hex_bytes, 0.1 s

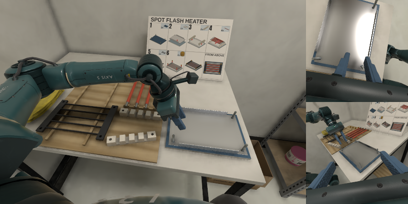R 395 275 179, -70 30 65, 68 0 73, 110. L 93 378 317, 48 87 -6, -15 2 -99, 36. Base. Camera 471, 0 68 73, 100 0 0

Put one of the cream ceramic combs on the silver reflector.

8008008008008008000007147887837FF7EF800AD2800800800
